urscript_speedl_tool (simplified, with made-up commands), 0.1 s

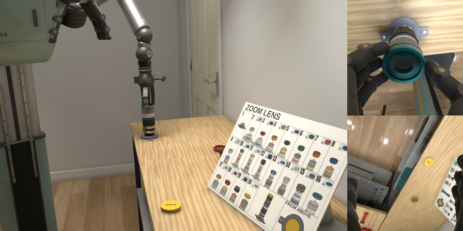R -256 14 1001, 0 100 0, 77 0 64, 126, tips 0 -75 145, 23 74 147, 0 74 147, -23 74 147. L -139 351 1652, 0 100 -1, -4 -1 -100, 54, tips 0 35 145, 23 -29 146, 0 -37 147, -23 -29 147. Base. Camera 1363, -1 24 97, 100 5 0

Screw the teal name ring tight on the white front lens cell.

right: speedl(in_tool([0.000, 0.000, 0.000, 0.00, 0.00, 0.00]), a=5)
right: rq_move(0)
right: set_thumb([0.000, 0.000, 0.000])
right: set_index([0.000, 0.000, 0.000])
right: set_middle([0.000, 0.000, 0.000])
right: set_ring([0.000, 0.000, 0.000])
left: speedl(in_tool([0.003, -0.003, -0.001, 0.02, -0.04, -1.81]), a=5)
left: rq_move(124)
left: set_thumb([0.000, 0.051, -0.001])
left: set_index([0.000, -0.063, 0.000])
left: set_middle([0.000, -0.045, 0.000])
left: set_ring([0.000, -0.063, 0.000])
set_base([0.000, 0.000, 0.00])
